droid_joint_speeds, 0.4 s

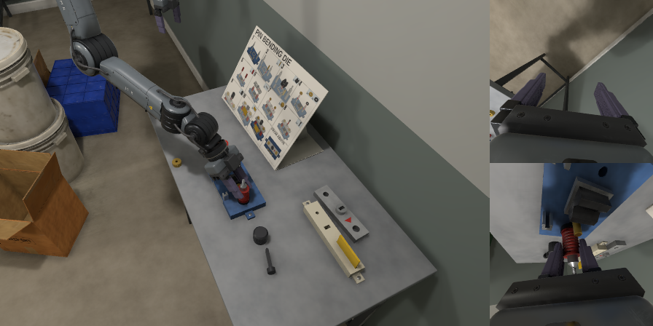R joints 1 11 29 72 -5 -40 13, 474 -574 71, 51 -35 -79, 56 83 0, 31. L joints -50 9 -7 134 -4 -84 -13, 151 220 153, 0 0 -100, 48 88 0, 94. Torso joints 668. Base. Camera 496 -1112 818, -2 65 -76, 100 2 -1

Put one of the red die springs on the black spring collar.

[0.00, 0.00, 0.00, 0.00, 0.00, 0.01, 0.00, 0.54, 0.00, 0.00, 0.00, 0.00, 0.00, 0.00, 0.00, 0.00, 0.000, 0.000, 0.000, 0.000]
